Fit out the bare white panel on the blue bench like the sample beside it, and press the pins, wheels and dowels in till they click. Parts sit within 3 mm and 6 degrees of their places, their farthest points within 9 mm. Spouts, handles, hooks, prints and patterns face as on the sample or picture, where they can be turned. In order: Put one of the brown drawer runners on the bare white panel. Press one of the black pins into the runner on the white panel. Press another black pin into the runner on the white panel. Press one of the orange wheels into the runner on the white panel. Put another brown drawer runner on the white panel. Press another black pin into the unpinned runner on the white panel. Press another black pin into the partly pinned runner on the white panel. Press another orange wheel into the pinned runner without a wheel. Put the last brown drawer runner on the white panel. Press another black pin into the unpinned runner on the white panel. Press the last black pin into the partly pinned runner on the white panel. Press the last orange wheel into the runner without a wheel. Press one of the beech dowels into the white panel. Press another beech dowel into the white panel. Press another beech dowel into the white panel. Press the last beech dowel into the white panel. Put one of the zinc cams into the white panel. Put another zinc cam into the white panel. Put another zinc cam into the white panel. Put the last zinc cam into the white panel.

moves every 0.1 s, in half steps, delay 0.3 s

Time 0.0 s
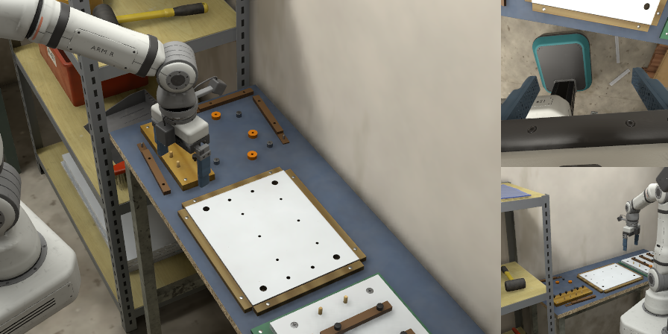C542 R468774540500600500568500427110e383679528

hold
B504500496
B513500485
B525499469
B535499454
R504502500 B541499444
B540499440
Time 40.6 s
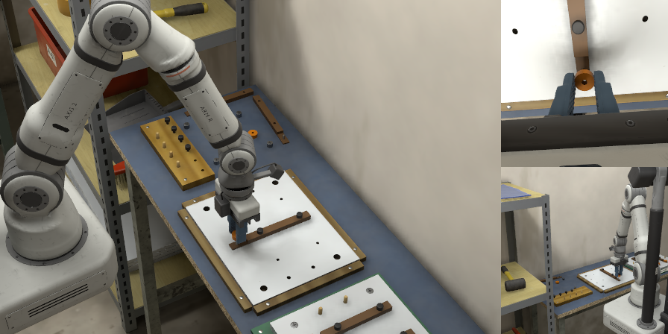C542 R493831549500600500548500412022e446692545

R498516502
R500516502
R500516500
R500514500
R500510500
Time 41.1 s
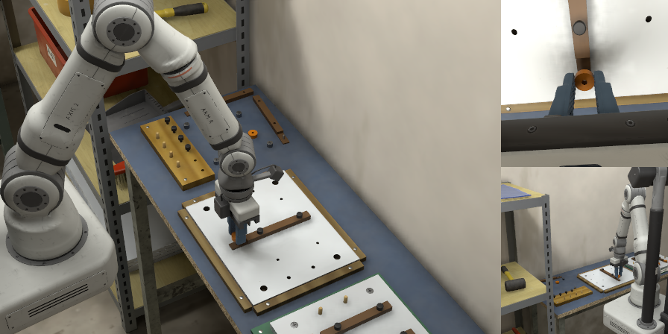C542 R493833549500600500548500412022e447693545

hold
hold
hold
R500504500
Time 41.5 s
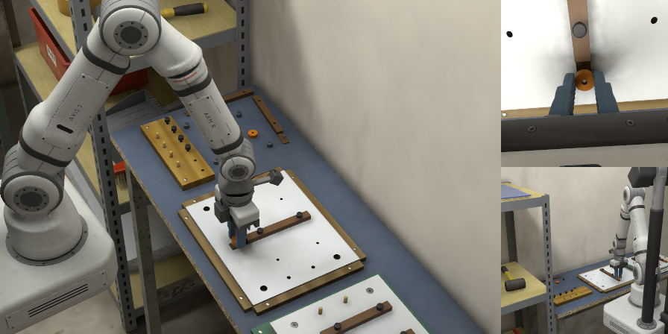C542 R493836550500600500548500412022e450695546

R500512500
R500516500
R500516500
R500520500
R500524500
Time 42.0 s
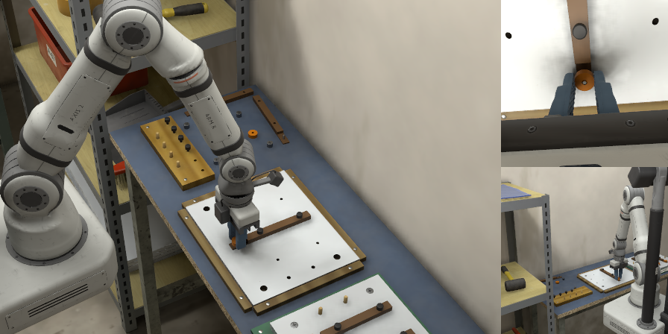C542 R493837550500600500548500412022e451695546

R500528500
R500526500
R500512500
R500498500
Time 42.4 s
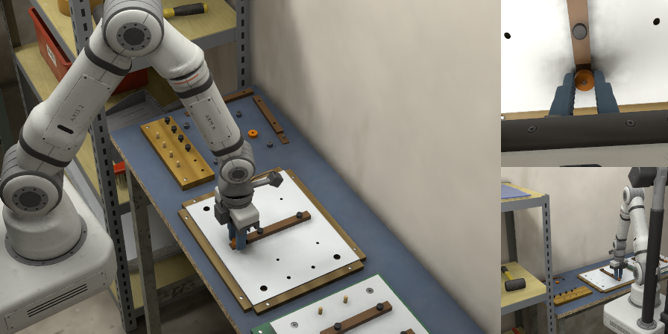C542 R493837550501600500548500412022e451695546

R500494500
R500492500
hold
hold
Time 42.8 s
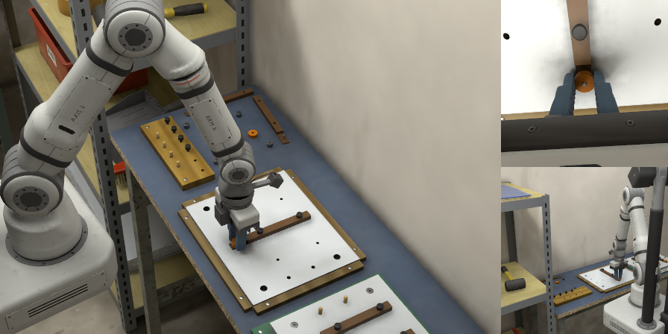C542 R493837550500600500548500412021e451696546

hold
R500500500
hold
hold
hold
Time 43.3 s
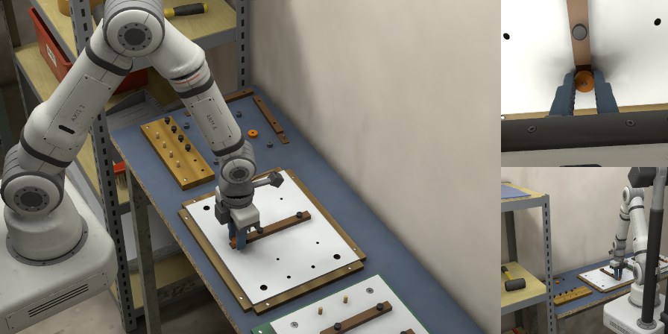C542 R493837550500600500548500412021e451695546

R500496500500500500515
hold
hold
hold
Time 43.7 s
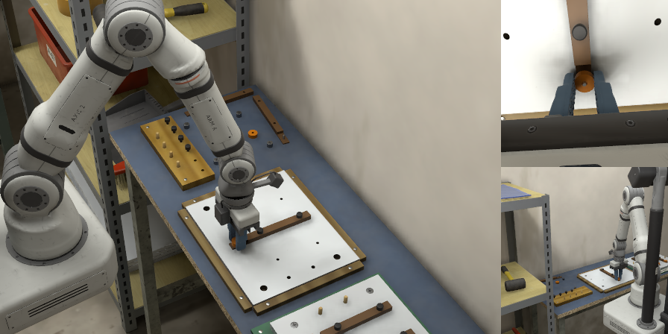C542 R493837550500600500548500412021e451696546

hold
R498490500
R498476500500500500490
R503458512500494500500
R509448532500486500500
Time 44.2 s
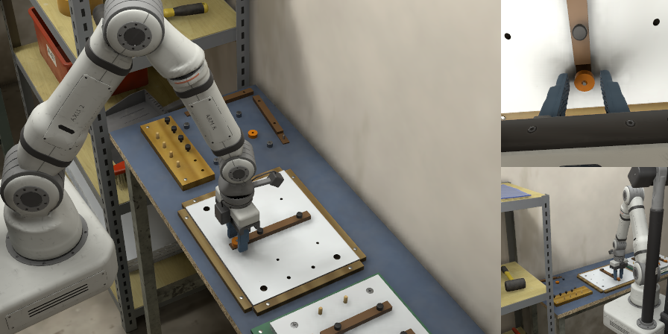C542 R493837550500600500548500412036e451695546

R517458567498472498500
R525476601496458496500
R530492625496446496500
R532498633496442496500
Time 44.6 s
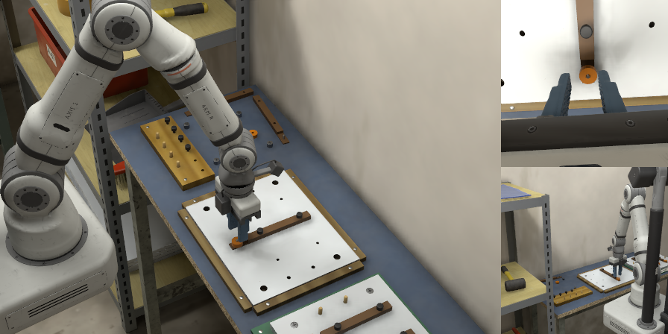C542 R494829552500600500551500414027e445692547

R532502635498442496500
R534502639498442496500
R534500639500442496500
R534500639500440494500
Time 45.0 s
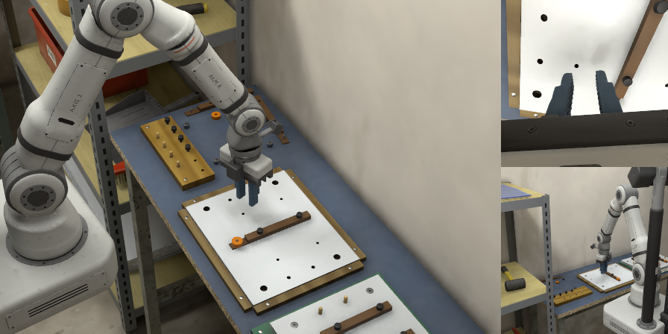C542 R500826575503600497577496436026e445693558

R532500639500442494500
R532500639500442494500
R534502639502442494500
R534502637502442494500
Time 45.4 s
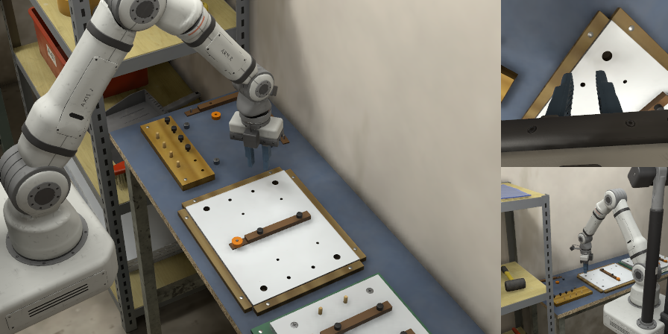C542 R507826603507600498596492473026e448700572

R530504627502446496500
R527508611504454496500
R520510575504468496500
R510506540502482498500
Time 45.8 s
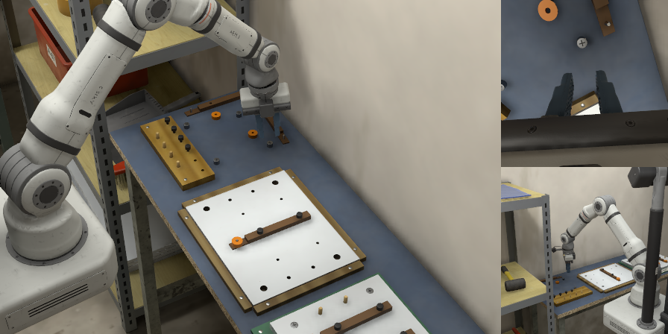C542 R513826631511599501599489513026e451709586

R505502514
hold
hold
hold
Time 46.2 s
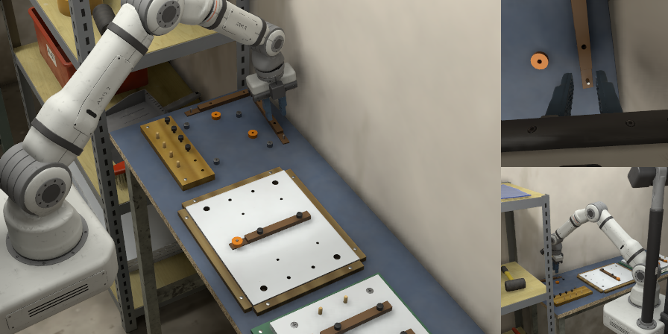C542 R517828648513599505592486536026e453717594

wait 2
R504510500502498496500
R506524500504498492500
R506544500504498492500
R502556500
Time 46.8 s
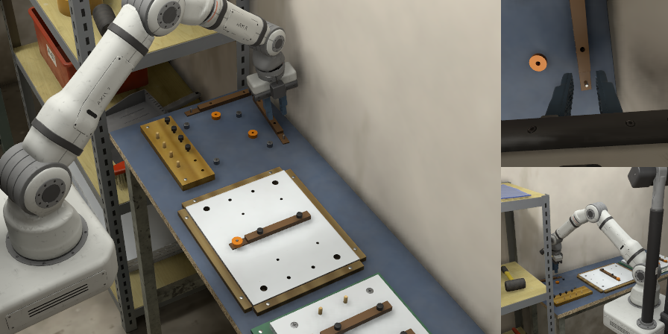C542 R518828648513599505592486537026e453717594

R500552500
R500536500
R500516500
hold
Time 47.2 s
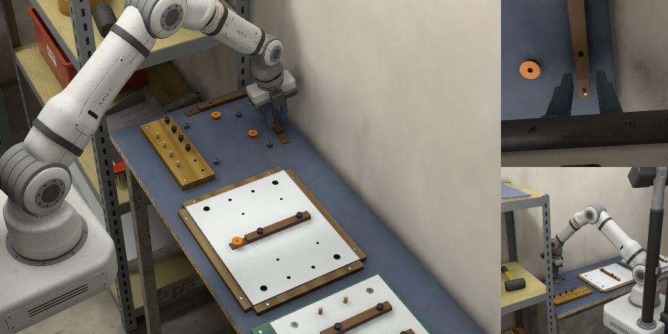C542 R519836648517598507591481537026e455720595

hold
R500498498500500500474
hold
hold
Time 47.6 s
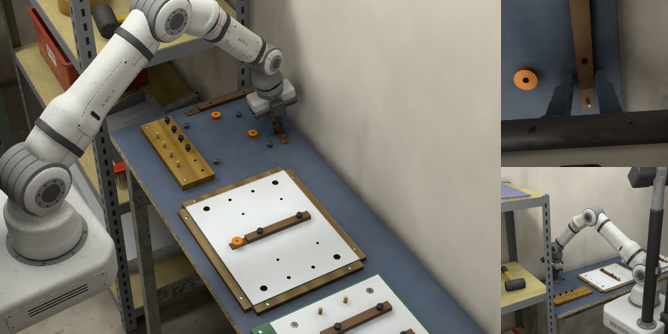C542 R519841648517598507591481538026e456723597

R498500500
hold
hold
R500488500
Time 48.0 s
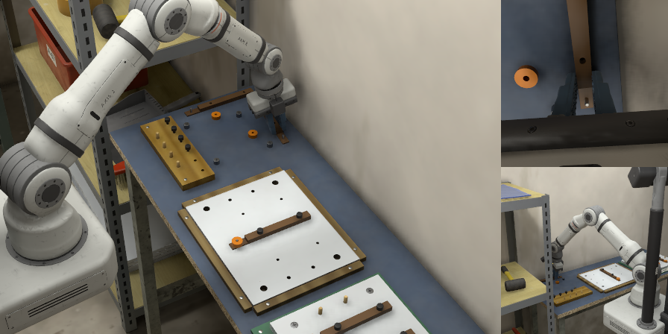C542 R519840648517598507591481537017e456722596

R500470498500502500500
R499442484500506500500
R496428464500514500500
R495440428500526500500
R493468396500538500500
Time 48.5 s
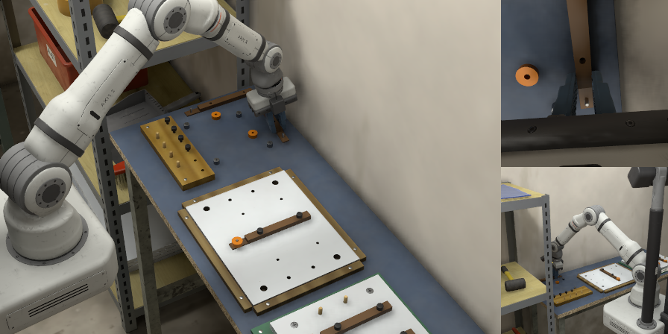C542 R519838648517598507591481537017e455721596

R492490372500548500500
R492496364500552500500
R489498360498552500500
R489498360498552500500
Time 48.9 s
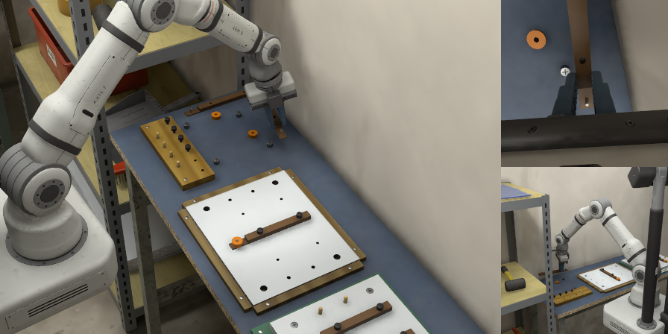C542 R518827635518598505596481522017e451710587

R489500360498552500500
R489500360500552500500
R489500360500552500500
R488498360500552500500
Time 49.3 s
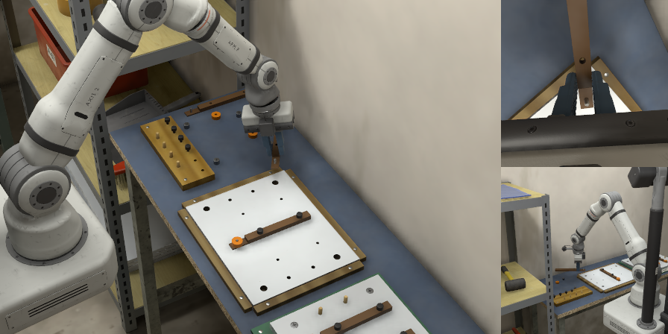C542 R516826607519598498597481486017e450702575

R488498362498552502500
R490500362498552502500
R490502362498552500500
R490506364498550500500
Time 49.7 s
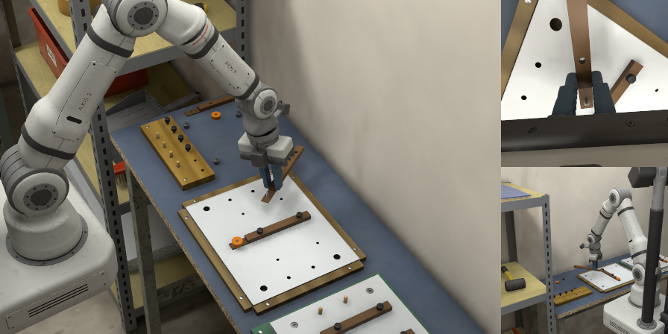C542 R513827579517598492586481452017e449697562

R488518378498546500500
R493528398500538500500
R495530434500524500500
R499522468498512500500
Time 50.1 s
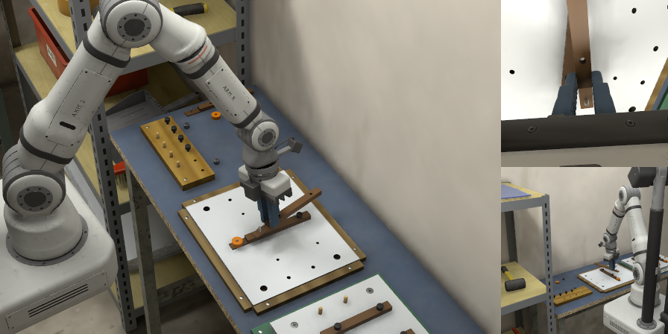C542 R511827552512598486563482425017e449695550

R500510490498504500500
hold
hold
hold
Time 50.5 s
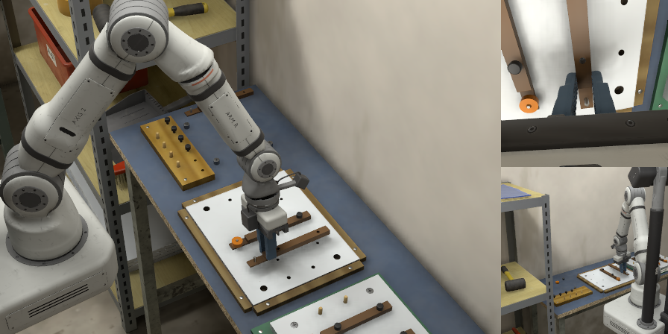C542 R509832537509598484548482414017e453697544

hold
R500504498
R498510496
R498514498
